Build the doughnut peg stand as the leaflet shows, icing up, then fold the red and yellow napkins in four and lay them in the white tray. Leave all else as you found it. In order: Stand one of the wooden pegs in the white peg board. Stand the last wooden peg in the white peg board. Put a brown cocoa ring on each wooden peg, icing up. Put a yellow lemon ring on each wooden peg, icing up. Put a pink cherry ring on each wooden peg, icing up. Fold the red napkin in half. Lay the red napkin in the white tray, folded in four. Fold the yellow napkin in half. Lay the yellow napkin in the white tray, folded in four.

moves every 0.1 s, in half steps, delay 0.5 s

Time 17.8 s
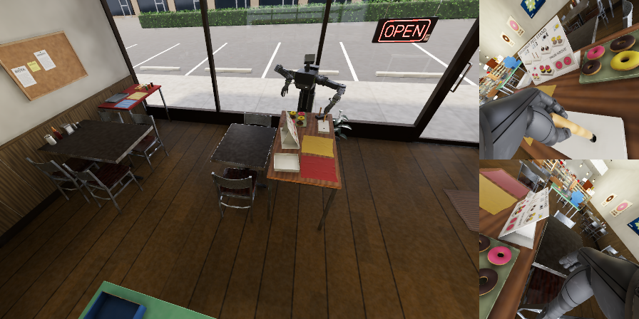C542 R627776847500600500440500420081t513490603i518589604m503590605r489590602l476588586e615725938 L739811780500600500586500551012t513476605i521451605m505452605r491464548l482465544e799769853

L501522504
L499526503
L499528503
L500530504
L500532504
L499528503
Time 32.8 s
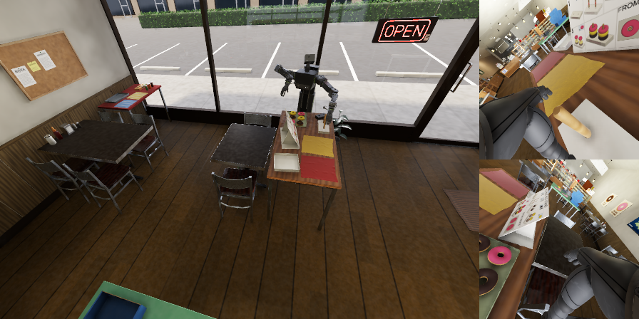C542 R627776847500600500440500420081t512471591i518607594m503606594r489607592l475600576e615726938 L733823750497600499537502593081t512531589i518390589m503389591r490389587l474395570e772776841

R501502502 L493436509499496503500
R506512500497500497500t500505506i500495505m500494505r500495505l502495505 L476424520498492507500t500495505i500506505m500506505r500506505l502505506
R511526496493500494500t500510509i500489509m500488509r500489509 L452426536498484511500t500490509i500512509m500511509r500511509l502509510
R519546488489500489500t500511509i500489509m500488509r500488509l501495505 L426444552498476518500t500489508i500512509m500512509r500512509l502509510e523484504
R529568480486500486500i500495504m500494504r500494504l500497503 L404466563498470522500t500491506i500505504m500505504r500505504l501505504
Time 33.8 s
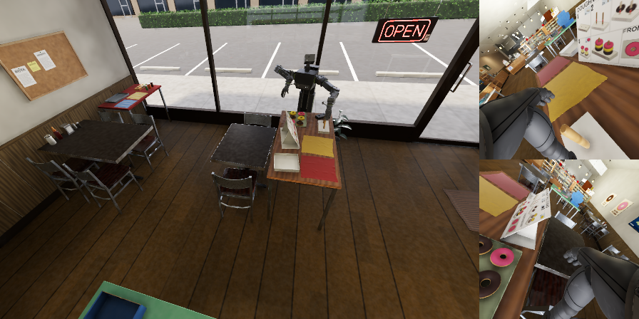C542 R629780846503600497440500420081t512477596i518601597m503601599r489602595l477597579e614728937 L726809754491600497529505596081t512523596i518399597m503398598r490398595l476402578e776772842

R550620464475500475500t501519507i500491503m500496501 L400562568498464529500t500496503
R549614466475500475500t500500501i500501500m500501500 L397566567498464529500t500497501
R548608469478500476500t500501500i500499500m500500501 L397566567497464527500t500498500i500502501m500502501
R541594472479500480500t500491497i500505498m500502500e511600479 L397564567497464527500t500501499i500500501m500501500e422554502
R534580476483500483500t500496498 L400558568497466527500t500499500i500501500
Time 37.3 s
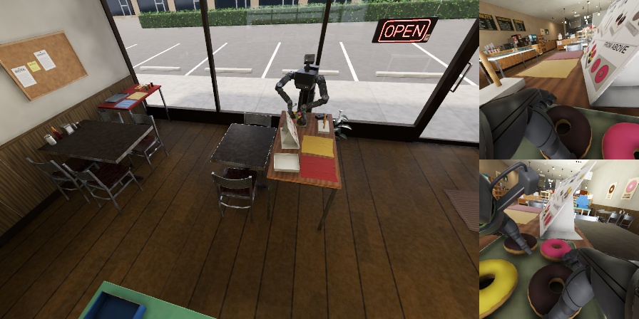C542 R653847826539584464441493420081t513481599i518597600m503597601r489598597l476595580e618781922 L670846789454585473461507592081t513519599i518402600m503402601r490402597l476405580e752798846

Rt500504502i500494503m500494503r500495503l500495504 Lt500492503i500506503m500505503r500504503l500505504
Rt500505503i500495503m500494502r500493503 Lt500499500i500501500m500505502r500505503
Ri500495502m500494501l500495503 Lm500505501r500506502l500505503
Rt500506502i500496501m500495500r500494502l500496503 Lm500506500r500506501l500504503
Rt500504502i500499501m500501500r499492501l500495503 Lm500505500r499507500
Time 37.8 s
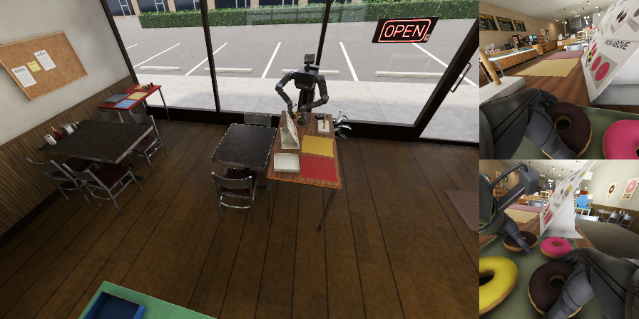C542 R653848826539584464441493420081t513483600i518595601m503595603r489597598l476593582e618782922 L670848789454585473460508591081t513515601i518407602m504404602r490404598l477407582e752799846

Rt500510503i500498501m500501500 Li500499500m499506500r499505500
Rt500511503i500497501m500500501 Lt500498501i499500500m500501501r499505501l500502501
Ri500494502m500496500r499495501 L499498503503500501500t500493502i500503501m500502501
Ri499492503m500494501 Lt500487503i500506501r499503501
Li500505501m500504500
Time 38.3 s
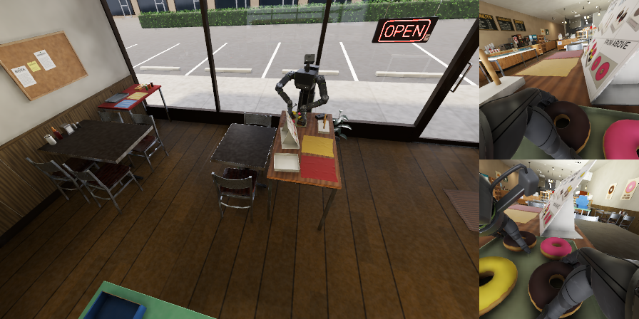C542 R653848826539585463441493420081t513486602i518589604m503587605r490592601l476587586e618782922 L670848789454585473460507592081t512512602i518409603m504412605r490410602l476414587e752799846

Lt500488503i500507503m500509500r499505501
L501500502500500500500t500488503i500510504m500510500r499508501l500502501
Ri500495502m501498500
Lt500487503
Li499507502r499503500
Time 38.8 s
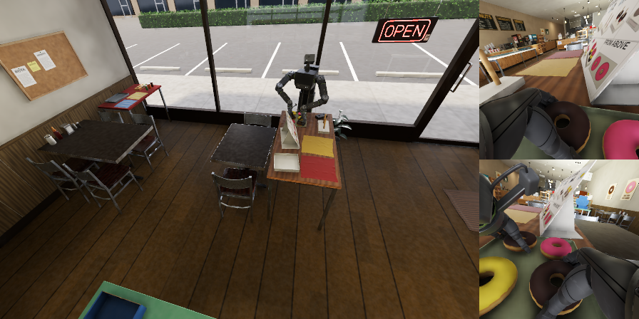C542 R653847826539585463441493420081t513489603i518590604m503589605r490589601l476583588e618782922 L670847789454585474460507592081t512510603i518410603m504413605r490413602l477418589e752799846

L499502503
hold
hold
hold
hold
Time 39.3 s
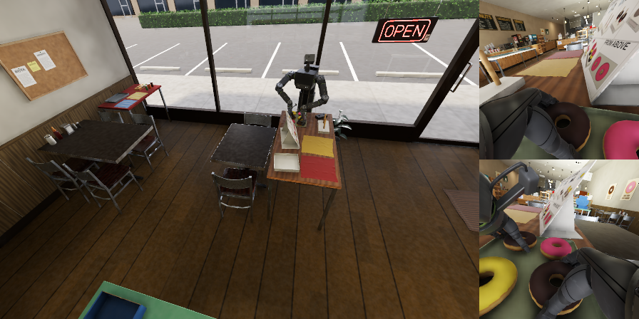C542 R653847826539585463441493420081t513490603i518589604m504587606r490588601l476583588e618782922 L670847789454585473460507592081t512509604i518413605m504416605r490417602l477420590e752798846

hold
R501500502
R501498502
R501496502t500505502i500494502m499497500r499495501 Lt499491502r500503501
R501494502
hold
Rt500506501i500495501m500497500l500499501
Rt500507502r500497500
Rt500509502i500494501m500496500r500496500l500498501
Rt500510502i500493501m500495500r500496500l500498501 Lm500506500r500504500l500501500
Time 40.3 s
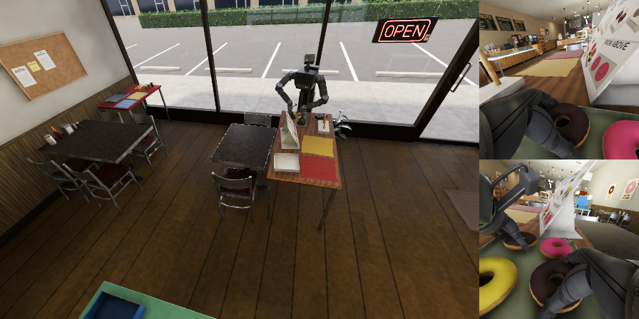C542 R653847826539585464441493420081t513492604i518588605m504586606r490587601l476583588e618781922 L670847789454585473460507592077t512506605i517415605m504418605r490418602l477420590e752799846

Rt500511502
Rt500511502i499493502m500495501
Rm500495501
R501494502 L501496502
R501484502 L501484502
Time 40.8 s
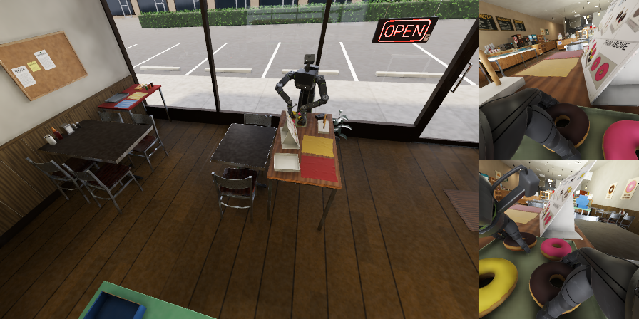C542 R653847826539584464441493420079t513494605i518585605m503584605r490582602l476582589e618781922 L670847789454585473460507592077t512506605i517415606m504418605r490418602l477420590e752798846

R501466502 L499464503501502502500m500506500r499501501
R499448503500502500500e491460499 L500440504500506500500
R497440503e489454500 L501424508500516500500
R494444502500504500500e494458496 L498420511500526500500
R493454498500504500500 L497424514500536500500
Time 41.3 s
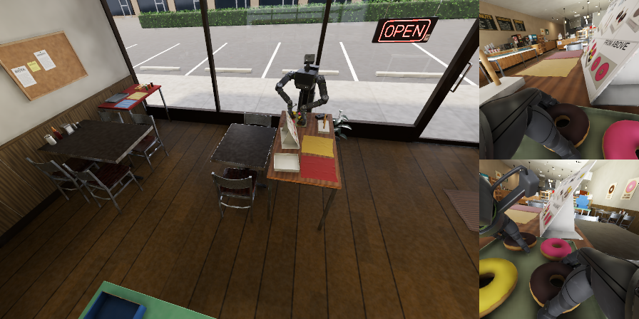C542 R653847826539585464441493420076t512496605i517584606m503583606r490580602l476580590e618781922 L670847789454585473461507592076t512505605i517415606m504418605r491420602l477421590e752798846

R490462497500506500500 L495428515500542500500
R488466496500506500500 L496432517500546500500
R483466496500508500500 L495432519500548500500
R480462493498508501500 L493434522500548500500
R477458492498510501500 L494434524501548502500e529456491
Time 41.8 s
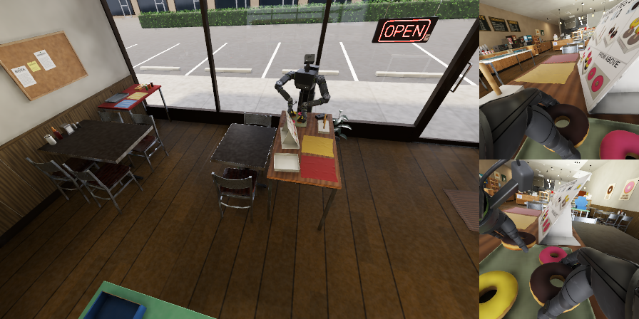C542 R652838826539585463440493421074t512496605i517584606m503583606r490579602l476580590e616774922 L670836790452585477467507594076t512505605i517416606m504419605r490421603l477421590e756794844

R472454487500512500500 L494436524501548502500
R466450485500514500500 L491436527501548502500
R461446481500516500500e504466494 L490438530500548500500
R453440479500516500500e508464493 L489440532500548500500e505476496
R448436477500518500500e510464492 L488442537500548500500e505472496
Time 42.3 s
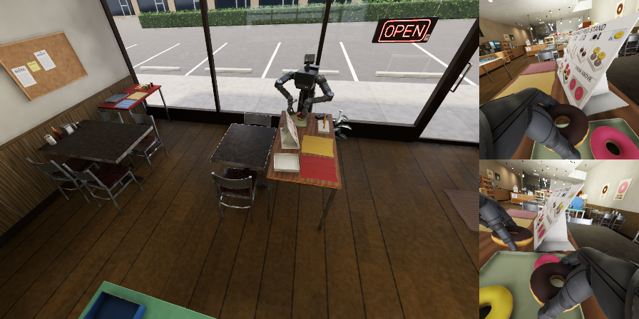C542 R650830824537585462436493423074t512497605i517583606m503582606r490579602l476580590e615769922 L668822793448585494499507600075t512505605i517416606m504419605r490421603l477421590e764787842

R442434473498520501500e512466491 L487446539500548500500
R439430470499520503500 L486446542500548500500
R437432471499522503500 L485450544500548500500t501492502i501502501r500501499
R440436472500520500500 L483450545501548502500
R446442476500518500500 L483450545501548502500
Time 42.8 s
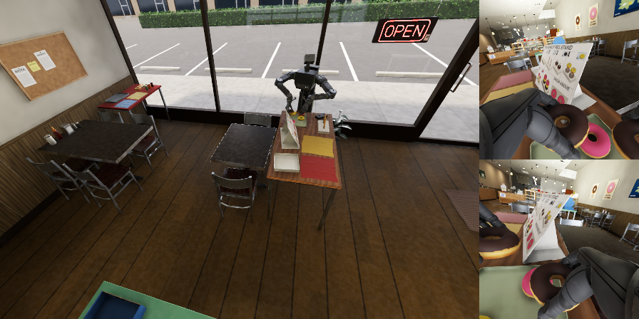C542 R642820820533585458429493430073t512497605i517583606m503582606r490579602l476580590e615763922 L667810799449585512532506594075t512505605i517416606m504419605r490421603l477421590e769778841

R453452479500516500500 L484450542500548500500
R464462484498512501500 L485448540498546501500
R474470489498508501500 L488454535498540501500
R483480496498506501500 L491464527501532502500
R491488499 L495476519500520500500
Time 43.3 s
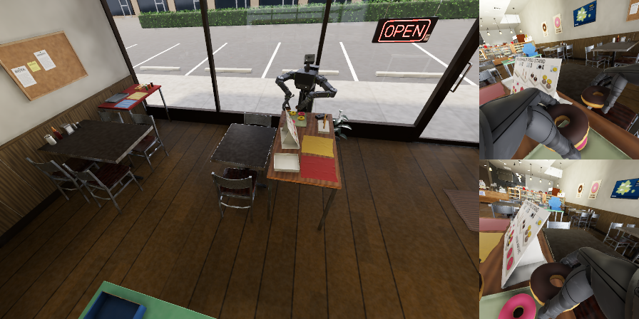C542 R630807813526585454419493441073t512497605i517583606m503582606r490579602l476580590e618757920 L664800807456585529562506578075t512505605i517416606m504419605r490422602l477421590e768774840

hold
R499496503 L498494507500504500500
hold
hold
Rt500508501i501495501
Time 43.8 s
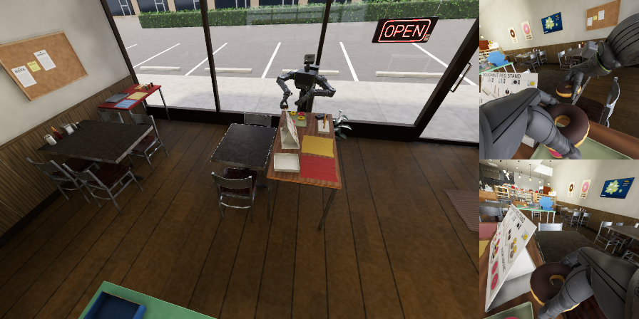C542 R622799809522585452415493448073t512497605i517583606m503582606r490579602l476580590e621755918 L661790815466585541583506555075t513504605i518415606m504419605r490422602l477421590e763773839

hold
hold
hold
R500498506
hold
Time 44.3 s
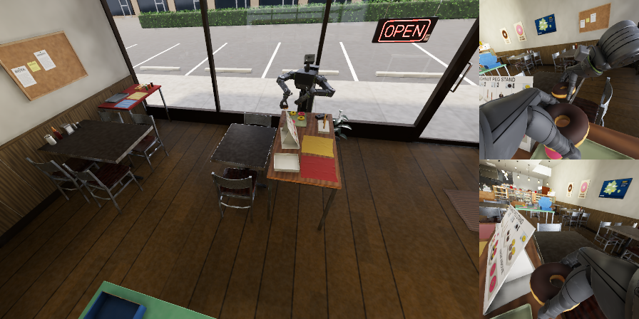C542 R622799809522585451414492449073t512497605i517583606m503582606r490579602l476580590e621755918 L661789816468584543586506551075t513504605i518415606m504419605r490422602l477421590e762772839

hold
hold
hold
B502501507
B506502518
B510503532
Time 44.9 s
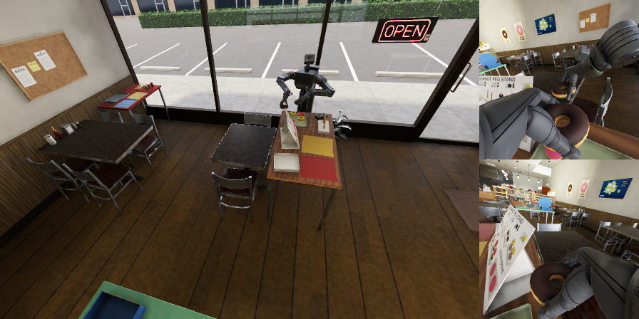C542 R622799809522585451414492449072t512498605i518583606m503582606r490579602l476580590e621755918 L661789816468584543586506551075t513504605i518415606m504419605r490422602l477421590e762772839

B514504544
B517505555
B519507563
B521508570
B523508575
